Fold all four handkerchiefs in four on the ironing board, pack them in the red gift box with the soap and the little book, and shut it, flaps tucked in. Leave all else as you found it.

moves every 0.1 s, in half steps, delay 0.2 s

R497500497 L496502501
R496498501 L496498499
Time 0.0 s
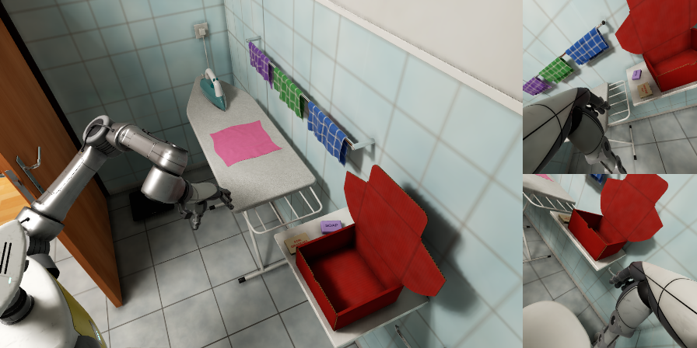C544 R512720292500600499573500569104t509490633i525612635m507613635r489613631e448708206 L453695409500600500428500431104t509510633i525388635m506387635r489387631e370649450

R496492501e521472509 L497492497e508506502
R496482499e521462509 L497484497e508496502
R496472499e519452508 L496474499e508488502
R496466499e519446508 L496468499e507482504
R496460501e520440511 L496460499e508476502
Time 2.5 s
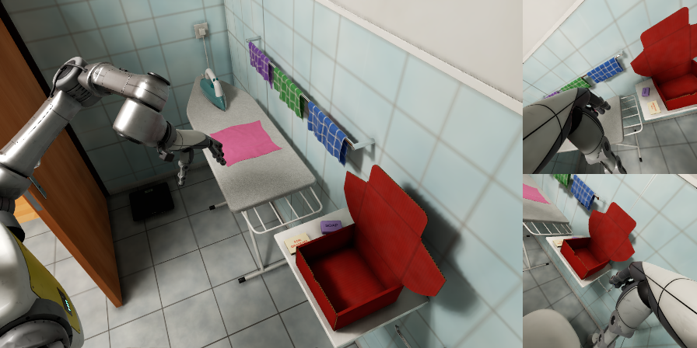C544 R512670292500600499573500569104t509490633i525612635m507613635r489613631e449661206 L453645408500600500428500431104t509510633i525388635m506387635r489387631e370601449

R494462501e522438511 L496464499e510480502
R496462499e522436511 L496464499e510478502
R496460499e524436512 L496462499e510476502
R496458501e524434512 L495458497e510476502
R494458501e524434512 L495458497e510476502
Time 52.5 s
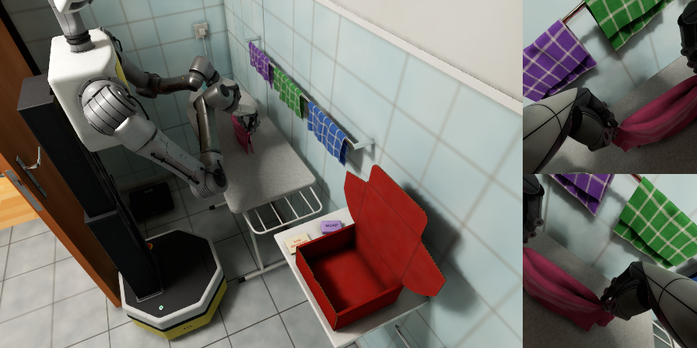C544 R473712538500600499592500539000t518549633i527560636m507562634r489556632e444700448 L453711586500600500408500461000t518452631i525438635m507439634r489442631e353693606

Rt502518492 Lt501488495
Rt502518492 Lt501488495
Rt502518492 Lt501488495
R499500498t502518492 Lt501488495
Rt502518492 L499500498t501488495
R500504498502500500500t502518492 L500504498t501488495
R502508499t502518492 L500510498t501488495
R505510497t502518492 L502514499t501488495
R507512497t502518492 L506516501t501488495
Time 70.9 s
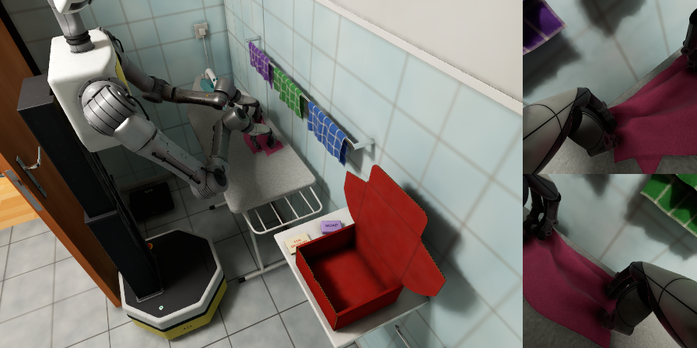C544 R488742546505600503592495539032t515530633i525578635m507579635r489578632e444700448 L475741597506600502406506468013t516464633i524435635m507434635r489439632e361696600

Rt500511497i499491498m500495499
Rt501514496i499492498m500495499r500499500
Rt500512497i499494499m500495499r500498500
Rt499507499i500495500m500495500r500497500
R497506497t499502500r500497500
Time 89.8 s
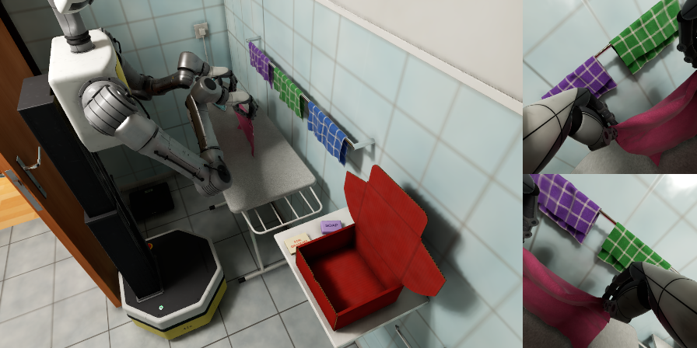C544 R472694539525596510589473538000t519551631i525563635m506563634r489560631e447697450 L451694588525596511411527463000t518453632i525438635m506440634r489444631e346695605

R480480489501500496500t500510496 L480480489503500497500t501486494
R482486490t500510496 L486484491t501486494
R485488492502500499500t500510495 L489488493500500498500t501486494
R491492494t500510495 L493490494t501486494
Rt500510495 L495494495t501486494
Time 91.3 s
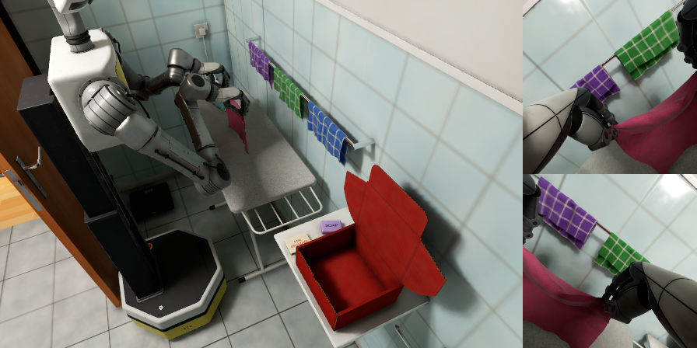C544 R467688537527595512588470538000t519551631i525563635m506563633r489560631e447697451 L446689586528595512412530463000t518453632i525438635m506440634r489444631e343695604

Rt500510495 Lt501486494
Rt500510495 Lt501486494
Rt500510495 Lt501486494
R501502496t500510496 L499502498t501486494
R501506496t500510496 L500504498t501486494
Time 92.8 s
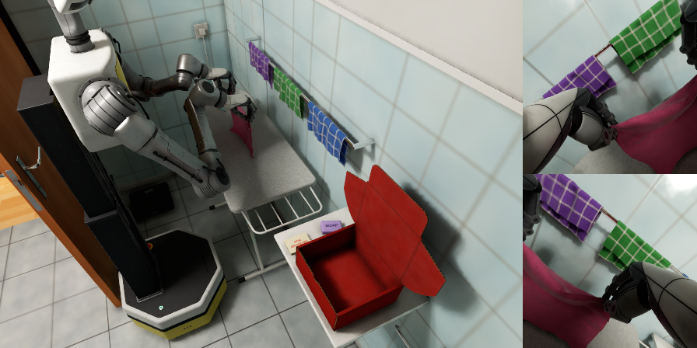C544 R474699539525596510589473538000t519551631i525563635m506563633r489560631e448698447 L453698589525596511411527462000t518453632i525438635m506440634r489444631e346695604

R530520511501500502500t500510495e508494500 L530520511t501486494
R529520509t500510496 L530520511498500500500t501486494
R529522509t500510496 L529522509t501486494
R527520508t500510496 L527520508500500500500t501486494
R527520508500500500500t500510495 L527520508t501486494
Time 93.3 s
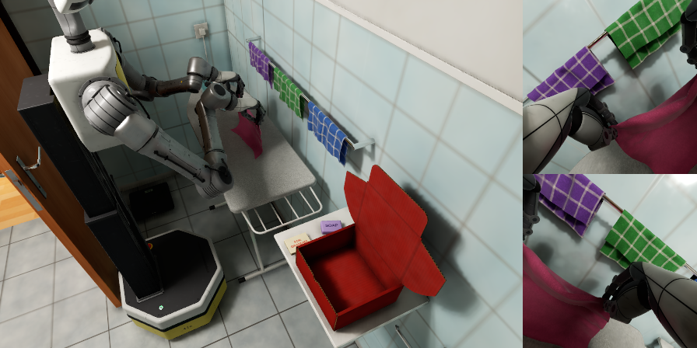C544 R483705543523597510589475538000t519551631i525563635m506563633r489560631e449696446 L462704592523597510411525462000t518453632i525438635m506440634r489444631e350696603

R527520508t500510495 L524520510t501486494
R527522508t500510495 L524520510500500500500t501486494
R524520510t500510496 L524520510t501486494
R525520508500500500500t500510496 L525520508t501486494
R525520508t500510496e511492505 L525522508500500500500t501486494
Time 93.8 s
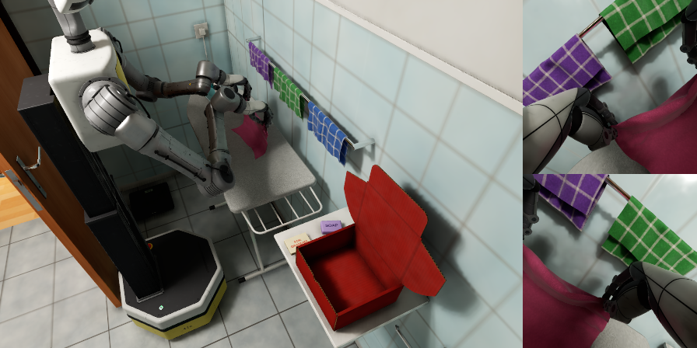C544 R491712546523597509589475538000t519551631i525563635m506563633r489560631e451696447 L470711596523597510411525462000t518453632i525438635m506440634r489444631e354696602

R525522508501500502500t500510495e511490505 L525522508t501486494
R523522507t500510495 L525520508500500502500t501486494
R523522507500500502500t500510495 L523522507t501486494
R523522507t500510496 L521522507500500502500t501486494
R521522507500500502500t500510496 L521520507500500502500t501486494
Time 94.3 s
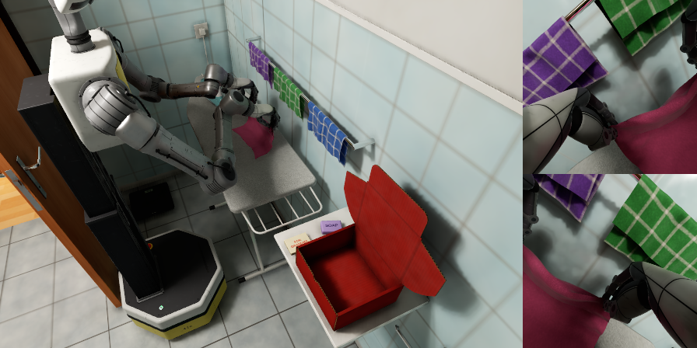C544 R497718549522597509590477538000t519551631i525563635m506563633r489560631e452694449 L476717599521597509411523462000t518453632i525438635m506440634r489444631e359696601

R517520506t500510496 L519518506t501486494
R514516503500500502500t500510496 L515516506500500502500t501486494
R510512500t500510495 L510512502t501486494e513496505
R506506499t500510495 L506508501t501486494
R504504499t500510495 L502502500t501486494
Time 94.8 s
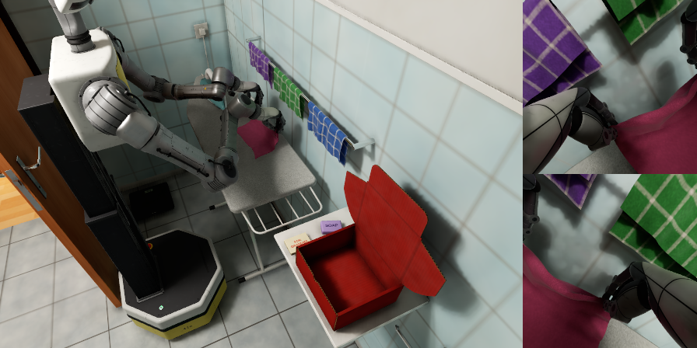C544 R502724551520598507590479538000t519551631i525563635m506563634r489560631e453693451 L481723601519598509410521462000t518453632i525438635m506440634r489444631e363696601

Rt500510496 L500500498t501486494
Rt500510496 Lt501486494
R499498498t500510496 L499498498t501486494
Rt500510495 Lt501486494
Rt500510495 Lt501486494
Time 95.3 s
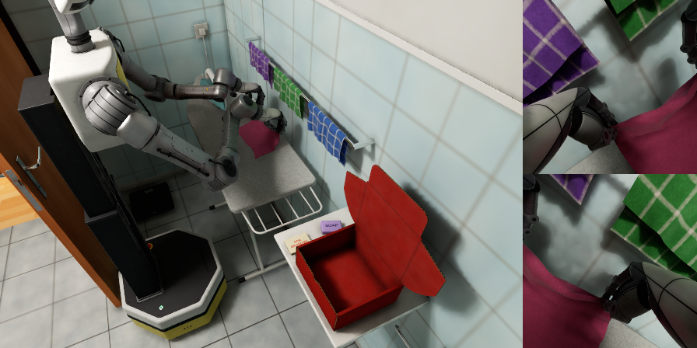C544 R503725551520598508590479538000t519551631i525563635m506563634r489560631e453693451 L482724601519598509410521462000t518453632i525438635m506440634r489444631e363696601

R499498498500500502500t500510495 L497498497500500502500t501486494
R497498495499498504500t500510496 L495498495t501486494
R496496493499498506500t500510496 L494498490497500503500t501486494
R494498490499500506500t500510496 L491498488496498507500t501486494
R493498488496498507500t500510495 L487498485496498509500t501486494
R491500486495498511500t500510495 L484498482495498511500t501486494
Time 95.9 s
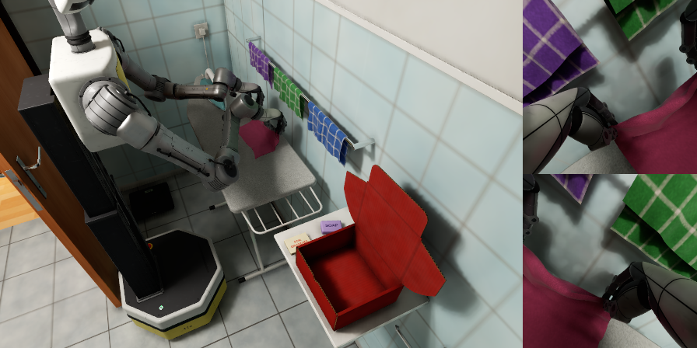C544 R502725551516598507590482539000t519551631i525563635m506563634r489560631e453693451 L481724600516598507410517461000t518453632i525438635m506440634r489444631e364695601

R489500485495498513500t500510495 L482500481495498513500t501486494
R489500485495498513500t500510496 L482502481495498513500t501486494
R489500485495498513500t500510496e511490498 L482502481495498513500t501486494
R489500487494498515500t500510496 L480502481495498513500t501485494
R487502487494496515500t500510496 L479502483492498515500t501485494
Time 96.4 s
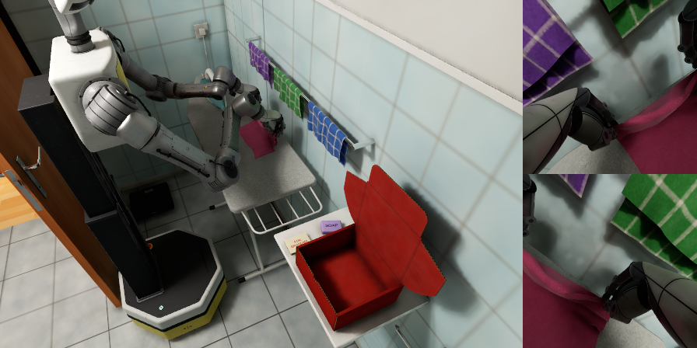C544 R500725547505600502591494541000t519551631i525563635m506563633r489560631e455692450 L476725595505600502409506458000t518453632i525438635m506440634r489444631e365695601

R485502484492496515500t500510495 L479504483492498515500t501485494
R483502484493498513500t500510495 L478502480492498515500t501485494
R483504484493498513500t500510495 L474504480494496515500t501485494
R483504486492496515500t500510496 L474506482494496515500t501485494m500504499
R483506486492496515500t500510496 L475508482492496515500t501485494
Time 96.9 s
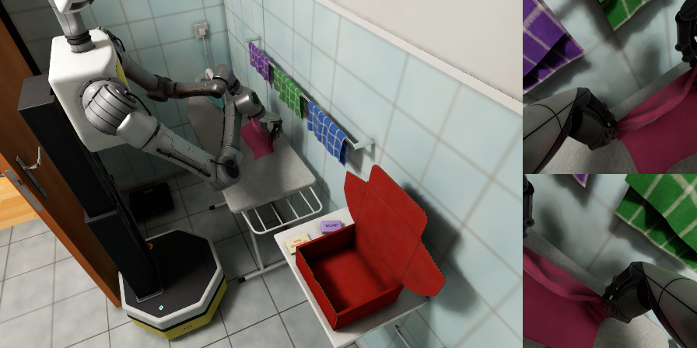C544 R495727543493600496590508544000t519551631i525563635m506563634r489560631e455691449 L470726591492600496410491456000t518453632i525438635m506440634r489444631e366695600

R484508488492496515500t500510496 L479510485492498515500t501485493i497513495
R488510489495496513500t500510495 L484510488495498513500t501485493i497514495r500501500
R494508492495498511500t500510495 L491510494495498511500t501485493
R497510495t500510495 L495512495496498507500t501485494
R500514500t500510496 L499516498500498502500t501484493
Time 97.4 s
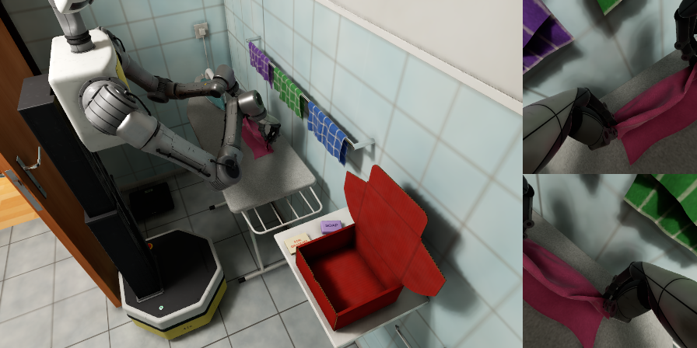C544 R492729541480597490586523546000t519552631i525564635m506563634r489560631e456691449 L465730587480597489414477455000t518453632i525439636m506441634r489444631e368696599

R500518500501500496500t500510496 L500518500503498497500t501484493
R502520500503500495500t500510496 L502520500503500495500t501484493
R502522500504500493500t500510495 L502520500504500493500t501484493
R504522499504500491500t500510495 L502520500504500491500t501484493
R502520499506500491500t500510495i498489496 L500518498505500489500t501484493
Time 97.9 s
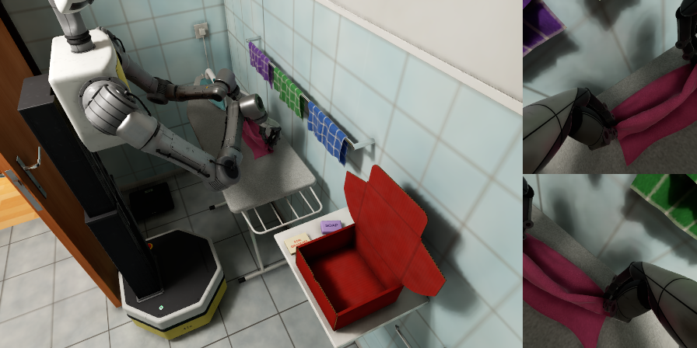C544 R493734541483598491587519546000t519552631i525564635m506563634r489560631e454692449 L465735588483598491413481454000t518453633i525439636m506441634r489445631e366697597

R502516500507500487500t500510496 L500516498507500487500t501484493
R502514500508500485500t500510496 L502512500508500485500t501484493
R500512498507500487500t500510496 L502510500507500487500t501484493
R500508498506500491500t500510495 L500508498506500491500t501484493
R500504498504500493500t500510495m500497499 L500504498504500493500t501484493
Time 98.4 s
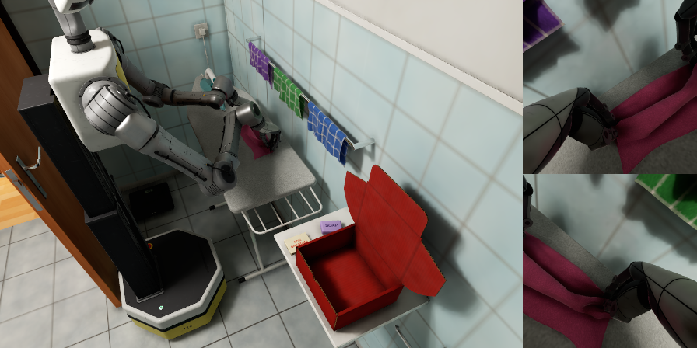C544 R494739542493600496588508547000t519552631i525564635m506563634r489560631e451695446 L467739588493600496412492453000t518453633i525439636m506441634r489445631e361700595

R500504498t500510495 Lt501484493
R499502498502500499500t500510495 L498500500t501484493
Rt500510495 Lt501484493
Rt500510496 Lt501484493
Rt500510496 Lt501484493
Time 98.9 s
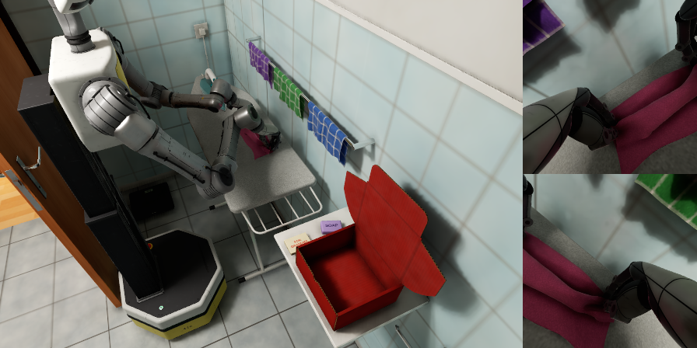C544 R494740542496600499588504547000t519551631i525563635m506562634r489560631e450696445 L467740588497600498412496453000t518453633i525439636m506441634r489445631e360700594

Rt500510496 Lt501484493
R500496498t500510495 Lt501484493
Rt500510495 L500496498500500498500t501484493e504496507
R499492498500500498500t500510495e508494500 L500492498t501484493
R499490498t500510495 L500490500502500499500t501484493
R499488498501500496500t500510495 L500488498502500499500t501484493
R499486498t500510496 L500486498503500497500t501484493
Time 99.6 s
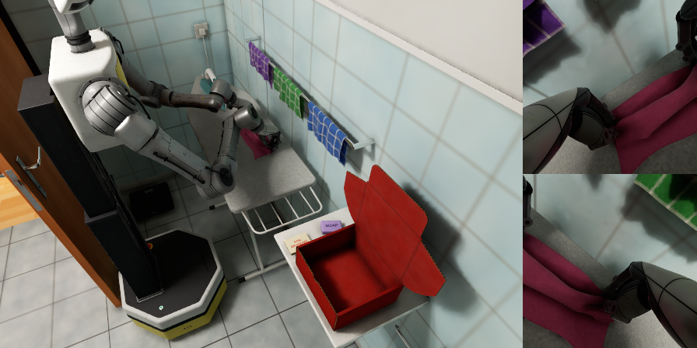C544 R494739542497600499588503547000t519551631i525563635m506562634r489560631e451696444 L467739589497600498412497453000t518453633i525439636m506441634r489445631e360700596

R499482498503500497500t500510496 L502482499t501484493
R500478498503502495500t500510496 L502478499501502494500t501484493
R500476498503502495500t500510495 L505474497503502495500t501484493
R500472498501502494500t500510495 L504474499503500495500t501484493
R503468497501500494500t500510495 L507470497504500493500t501484493
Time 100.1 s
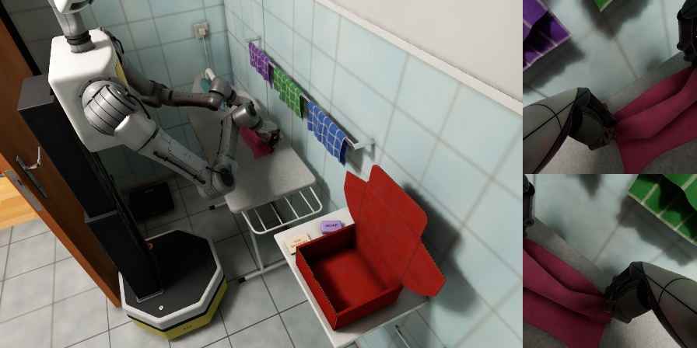C544 R495734542501600501589499546000t519551631i525563635m506562634r489560631e451696444 L468734589501600501411501454000t518453632i525439636m506441634r489445631e360699596

R503466495504500493500t500510496 L507466497504502493500t501484493
R503462495504502493500t500510496 L509460496504502493500t501484493
R504458493504502493500t500511496 L509458496504502493500t501484493
R506456491504502491500t500510495e514490493 L512454493504502491500t501484493
R509454490504502491500t500510495 L516452491506502491500t501484493
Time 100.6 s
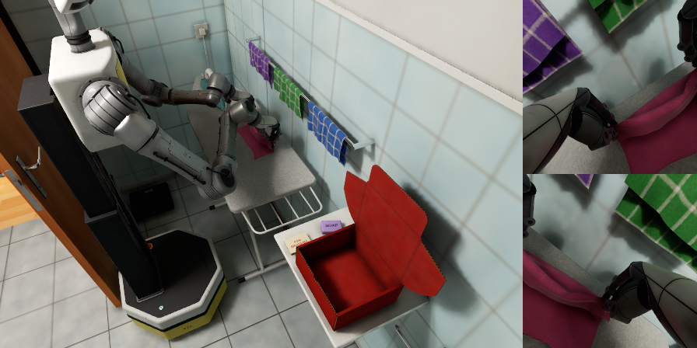C544 R496725541508600504589492545000t519551631i525563635m506562634r489560631e452695442 L471725589508600504411509455000t518453632i525439636m506441634r489445631e361699597

R511452488504502491500t500510495 L519450490506502491500t501484493
R512452484504502493500t500511495 L519450488504502493500t501484493
R512452482504502493500t500511495 L520448486504502493500t501484493e529490507
R510452482504502491500t500511495 L518448484504502491500t501484493e530488505
R510452482504502491500t500511495 L516452483504502491500t501484493
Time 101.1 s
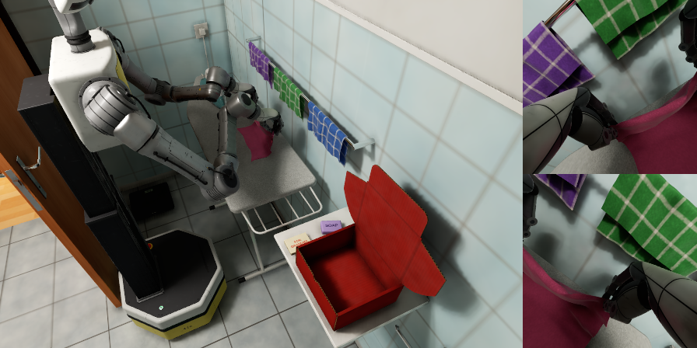C544 R500713538515599507589483543000t519551631i525563635m506562634r489560631e455693439 L476713586515598508411517457000t518453632i525438636m506441634r489445631e367697598

R510454482504502491500t500511495 L516452483504502491500t501484493
R510456484504502493500t500511495 L514454485504502493500t501484493
R508458483501502494500t500511495 L512454484503502495500t501484493
R508456481501502494500t500511495e518486492 L512454482503502495500t501484494
R508456481501502494500t500511495e519484490 L510454482501504494500t501484494
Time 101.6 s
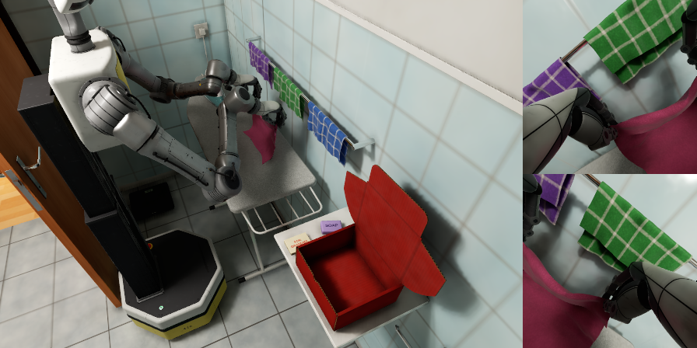C544 R503702535522597510588476541000t519551631i525563635m506562634r489560631e457691437 L481702583522597511412525459000t518453632i525438636m506441634r489445631e373695598

R508460481503504495500t500511495 L510458482501504494500t501484493
R506464483503504495500t500511495 L508462483503502495500t501484493m500504498r500501500
R504476484t500511495 L506474485503502495500t501484493i498515495
R501486488501502496500t500511495 L501486488501502496500t501484493
R496500489t500511495 L494502488t501484493
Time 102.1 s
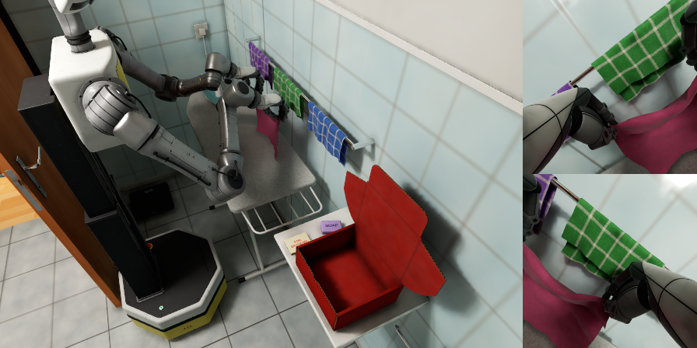C544 R505692530527596512588470538000t519551631i525563635m506562634r489560631e460688434 L484691579527595512412530462000t518453633i525438636m506441634r489445631e379693597

R490512489t500511495 L488512489t501484493
R484520488t500511495 L482520488t501484493
R480522489t500511495 L478522489t501484493
R478522491t500511495 L476522488t501484493e477508501
R476522490500500502500t500511495 L474522488500500502500t501484493
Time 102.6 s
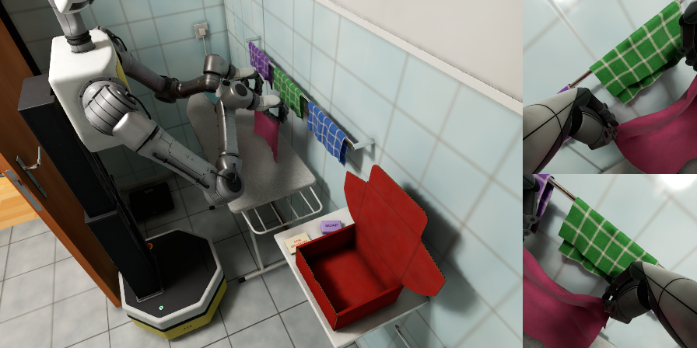C544 R503695527528595512588469537000t519551631i525563635m506562634r489560631e457691431 L481694576528595512413531463000t518453633i526439636m506441634r489446631e375696595

R472522489t500511495 L472522489t501484493
R470524487497500503500t500511495 L468524486499500504500t501484493
R468526486t500511495e485510484 L466524486t501484493
R468526486500500502500t500511495e485510484 L467524484499500504500t501484493
R467526484499500504500t500511495 L466526486t501484493
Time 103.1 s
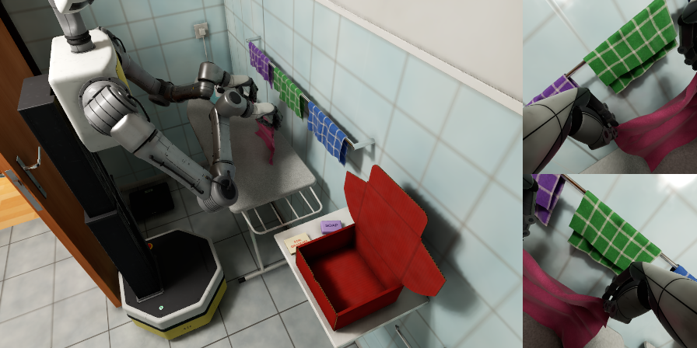C544 R497701525527596511588471538000t519551631i525563635m506562634r489560631e453694428 L475700573527596512412529462000t518453633i526439636m506441634r489446631e368699594

R467526484t500511495 L466528486t501484493
R466528486t500511495 L466528486498500501500t501484493
R468528486500500502500t500511495 L466528486497500503500t501484493
R468528486499500504500t500511495 L468528486499500504500t501484493
R470528487497500505500t500511495 L470530487499500504500t501483493
